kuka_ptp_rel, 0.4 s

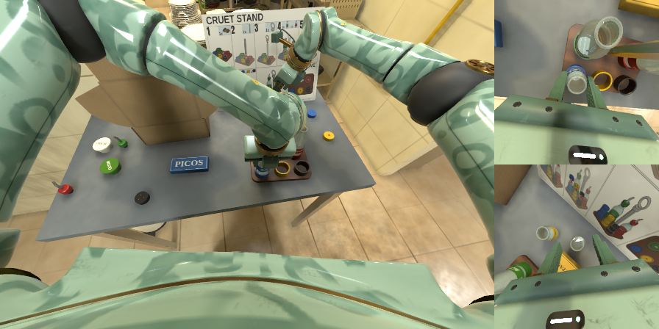R joints 94 16 -87 54 -105 80 -53, 658 -67 107, 16 38 -91, 91 -41 0, 58. L joints 113 1 -113 109 109 -82 137, 392 -33 73, 20 3 -98, 11 -99 0, 35. Torso joints 311. Base. Camera 145 3 471, 51 2 -86, 4 -100 0

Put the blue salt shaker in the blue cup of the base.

R: PTP_REL {A1 0.08, A2 0.03, A3 0.01, A4 0.05, A5 0.00, A6 0.06, A7 0.01}
L: PTP_REL {A1 -1.50, A2 0.29, A3 0.73, A4 0.01, A5 -0.76, A6 -1.47, A7 0.78}
L: GRIP(24.8)
